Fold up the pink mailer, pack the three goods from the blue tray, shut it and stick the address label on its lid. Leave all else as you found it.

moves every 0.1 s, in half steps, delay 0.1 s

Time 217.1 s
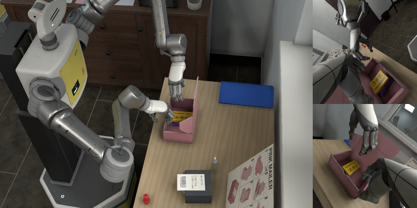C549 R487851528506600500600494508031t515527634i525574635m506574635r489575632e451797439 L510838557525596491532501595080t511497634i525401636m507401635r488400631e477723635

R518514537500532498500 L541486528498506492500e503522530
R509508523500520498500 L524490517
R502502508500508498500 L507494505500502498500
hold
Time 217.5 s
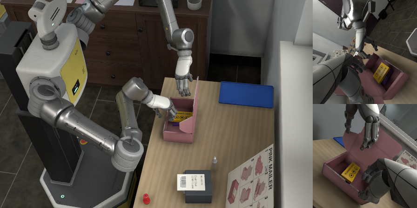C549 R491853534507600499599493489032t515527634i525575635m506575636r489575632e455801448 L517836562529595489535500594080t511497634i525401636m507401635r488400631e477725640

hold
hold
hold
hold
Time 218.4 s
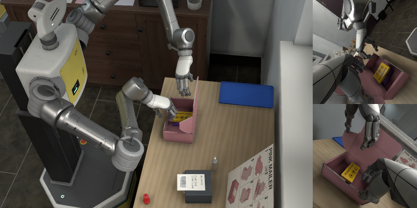C549 R491856534507600499599493489032t515527634i525575635m506575636r489575632e455804449 L520834562529595486542500591080t511497634i525401636m507401635r488400631e478728640

R500544500 L545494519502534502500e526530478
R498546498 L527516510500522500500e525542490
R498542498 L507536505e522550505
R498526498 L498548500e519554512
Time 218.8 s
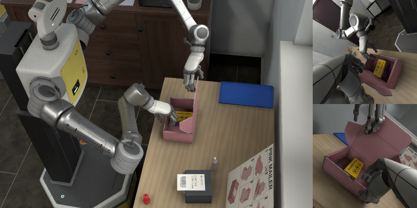C549 R491865534507600499599493489032t515527634i525575635m506575636r489575632e453809449 L528835565525595481559500581080t511497634i525401636m507401635r489400631e482735639

L496546501e517552513
L496528501e512536506
Le506516501
hold
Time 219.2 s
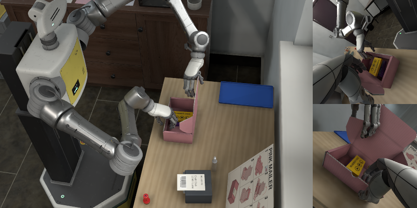C549 R491868534507600499599493489032t515527634i525575635m506575636r489575632e453810449 L527843565525595481559500581080t511497634i525401636m507401635r488400631e484741641

hold
hold
hold
R498498500 L500498498
L499498496
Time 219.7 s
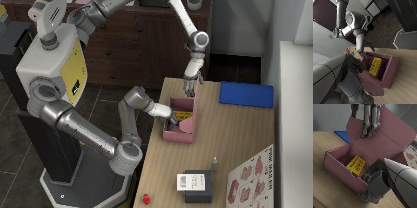C549 R491868534507600499599493489032t515527634i525575635m506575636r489575632e453810449 L527843565525595481559500581080t511497634i525401636m507401635r488400631e484741641

hold
hold
hold
Rt501503500i500497500m500496500r500496500
Rt501505500i500496500m500494500r500494500
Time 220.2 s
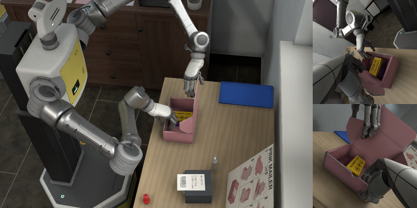C549 R491868534507600499599493489031t515527634i525574635m506574636r489574632e453810449 L527843565525595481559500581080t511497634i525401636m507401635r489400631e484741641

Ri500496500r500494500
Rt501504500i500496500m500494499r500494500
Rt501503500i500496500m500494499r500494500
Rt500503500i500496500m500495500r500494500
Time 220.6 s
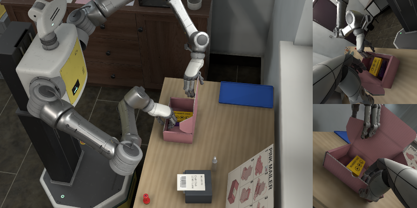C549 R491868534507600499599493489018t516533634i525569635m506566635r489566632e453810449 L527843565525595481559500581080t511497634i525401636m507401635r489400631e484741641

Rt501503500i500496500m500496500r500494500
Rt501504500i500496500m500496500r500494500
Ri500496500m500495500r500494500
Rt501504500i500495500m500495500r500495499
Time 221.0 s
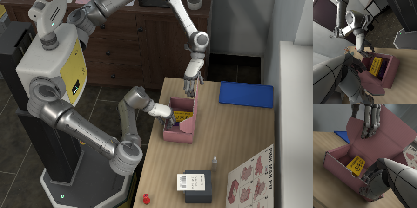C549 R491868534507600499599493489010t516536634i525564635m506561635r489560632e453810449 L527843565525595481559500581080t511497634i525401636m507401635r489400631e484741641

Rt501504500i500495500m500495500
Ri500495500m500496500
Rt500499500i500495500
Rt500501500i500499500m500500499r500498500
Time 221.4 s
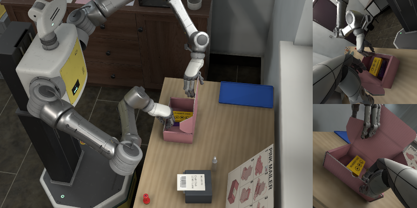C549 R491868534507600499599493489002t517539634i525559636m506556636r489556631e453810449 L527843565525595481559500581080t511497634i525401636m507401635r489400631e484741641

Rt501511496i499495497m500497498r500497500
Rt502522492i498491495m500494497
Rt503527488i497487494m499492496r500496498
Rt503526489r500495498
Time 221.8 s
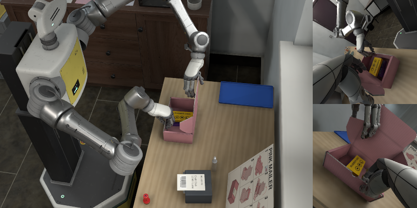C549 R491868534507600499599493489000t517542633i524556634m507555635r489554631e453810449 L527843565525595481559500581080t511497634i525401636m507401635r489400631e484741641

R498502498t502525489m499492496
R498510498t502525489
R498512498t502525489 L494498499500492500500
Rt502524489 L487498497500478500500e493506522
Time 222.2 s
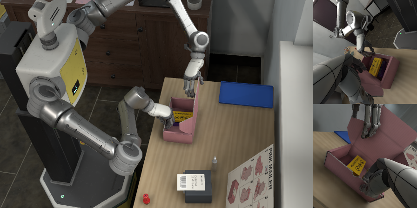C549 R491868534508600499599492489000t517542633i523556634m506555634r489554631e453810449 L527843565525595482557500582080t511497634i525401636m507401635r489400631e484741641

Rt502524489 L480498494500466500500e489508533
Rt501524489 L478498493500462500500
Rt501524490 L479498488500462500500
Rt501524490 L480498482500462500500
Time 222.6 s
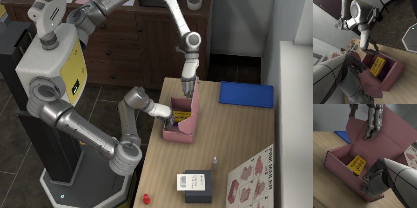C549 R491868534508600499599492489000t517542633i523556634m506555634r489554631e453810449 L523843564529595489535500594080t511498634i525401636m507401635r489401631e481741647

Rt501524490r500495498 L481498480500462500500
Rt501524490 L481498478500466500500
Rt501524490 L482498475500472498500
Rt501524490 L484498473500478498500r498497500
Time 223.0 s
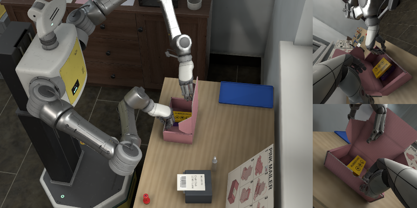C549 R491868534508600499599492489000t517542633i523556634m506555634r489553631e453810449 L520843560530595496512500599081t511498634i525401636m507401635r490402631e481741648

Rt500524490 L486498472500484500500t500498500
Rt500524490i499489495 L485498471500490500500
Rt500524490 L483498471500504500500
Rt500524490m500493497 L481498471500522498500r499498499
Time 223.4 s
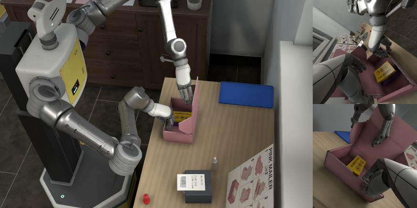C549 R491868534508600499599492489000t517542633i523556634m506555634r489553631e453810449 L517843554531595498506500600081t511498634i525401636m507401635r488400631e482741645

Rt500524490i499489495 L486498472500530498500r501500500
Rt500524490 L492498471500528500500t501497500r501501500
Rt499524490 L500496471500522500500
Rt499524490r500495497 L506496472500518500500t501496500
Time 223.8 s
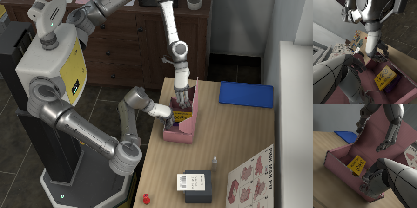C549 R491868534508600499599492489000t517542633i524556634m507555635r489553631e453810449 L515843549530595492525500597082t510499633i525401636m507401635r489400631e484741640

Rt499524490 L506496488500506500500t501495500
Rt499524490 L499498515500490500500
Rt499524490i498490496r501496498 L496500536500480500500
Rt499524490 L498502546500480500500
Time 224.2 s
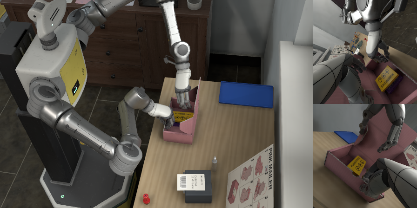C549 R491868534508600499599492489000t517542633i524556634m507555635r488553631e453810449 L516843550530595493521500598079t511496633i525401636m507401635r489400631e483741642

Rt499524490 L506502546500486500500
Rt499524490i499489495 L512500544500492500500t500498501
Rt498524490 L514500536t500500501
Rt498524490 Lt500502500
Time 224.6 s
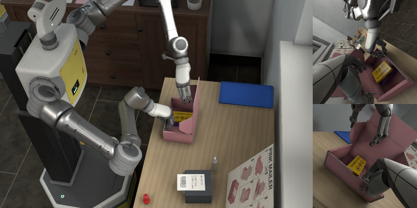C549 R491868534508600499599492489000t517542633i524556634m507555635r489553631e453810449 L518843559531595495514500599077t511495634i525401636m507401635r489400631e481741649

Rt498524490
Rt498524490i498490496 L498498498
Rt498524490 Lt500501500
R498508498t499512496i499495498m500496498r500498499 L495482505t501496500i500503500m500504500r500504500
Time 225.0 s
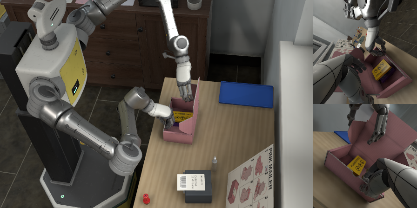C549 R491868534508600499599492489000t517542633i524556634m507555635r489553631e453810449 L518843560531595495514500599079t511497634i525401636m507401635r489400631e480741649

R498502498t500499500i501500500m500499500r500499500 L489454515t501492500i500506500m500507500r500507500
R498498498m500501500r500501500 L488434527497496505500t502489500i500509500m500510500r500510500
R496496501i500501500r500501500 L490434539492490512500t502489501i500510500m500510500r500510500
R496494501t500500499i499501500m500501500r500501500 L500452547488486519500t502489501i500511500m500511500r500511500
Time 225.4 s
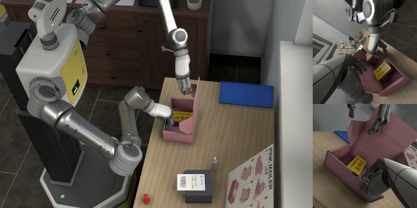C549 R491868534507600499599493489001t517540634i525557635m507556635r489555631e453810449 L517832565528596494511503599059t513486634i525410636m507411635r489410631e474732654

R498492500i499501500m500501500r500502500 L507476550485482524500t501496500i500507500m500506500r500506500
R500492498t499496500i500505500m500506500r500505500 L512494546483478526500t500493499i499505500r500505500
R500492498t498491501i500510500m500512500r500512500 L516502546481478527500t500501500i500502500m500501500r500501500
R498478498t498487501i501513500m500514500r500516500 L514504544481478527500t500499500i500503500m500504500r500504500e490540539
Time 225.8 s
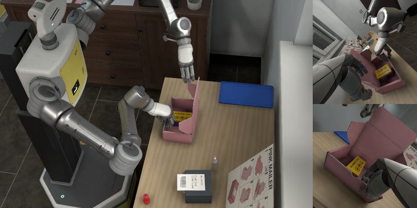C549 R491867534507600499599493489006t516537633i524561635m507560635r489558631e453810449 L518829574514598486497514599045t514479634i525418636m507417635r489417631e470733660

R498452498t498488500i500513500m500514500r500511500e511468495 L514506544481478527500t500494499i500505499m500503499r500503500e491546541
R494436481506500499500t498489500i500512500m500512500r500514500e498460472 L513506540483478524500t502480496i499512498m500506499e492546537
R490438453516500498500t499494500e466466430 L513506532483478524500t500499500i500501500m500501500e494544530
R484458420526502498500t500498500e424480390 L511508522483478524500i500497501e497548523
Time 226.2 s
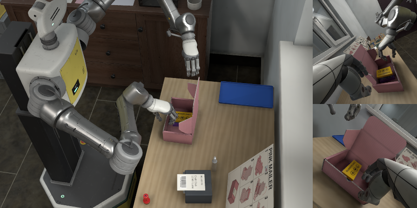C549 R491856530508600504599493488040t514522634i525578635m507578635r489578631e451803442 L521831583496596472476526593027t516468632i524427634m506422635r489420631e466743671

R481480396536502496500e386490366 L512508516481478527500e500542520
R481496389540502495500t500501500e359492365 L510510510481478527500e503538512
R484500393540502495500e348488380 L510510506481478525500
R494498409540502495500e361486408 L512512506483478524500
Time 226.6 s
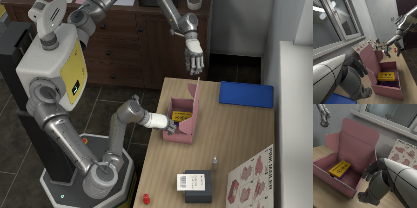C549 R487853510511595530599494485040t514522634i524579635m507579635r489580631e425801416 L523833585484590458456531584040t514477634i525421636m507421635r489420631e466750674

R509494430539502493500e388490439 L511512504483478524500
R524492452539502493500e420496463 L512514499481478527500
R536490467540500495500 L512516497481478527500
R545488480542500495500 L511514495481478525500
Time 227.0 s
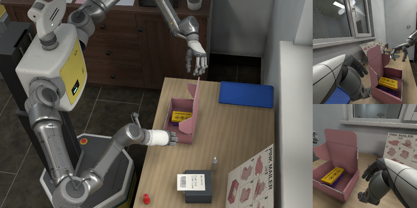C549 R492851500514582555598495483040t514522634i524579635m507579635r489580631e406799407 L526835585475579444438531572040t514477634i525421636m507421635r489420631e467756675

R548488487542502495500 L509514494483478524500
R547488492542502495500 L507514494483478524500
R550488493540502495500 L507514492481478525500
R550488493540502495500 L507514494481478525500
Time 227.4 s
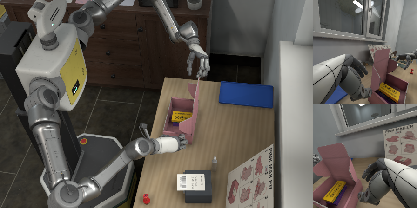C549 R503848498517563576598497481040t514522634i524579635m507579635r489580631e403806407 L528838583472566430422527557040t514477634i525421636m507421635r489420631e467763676

R550488493540502495500 L509514494481478527500
R550490493539502493500 L508514492483478526500
R550490493539502493500 L506514490483478524500
R538492496532502495500 L506514492481476525500
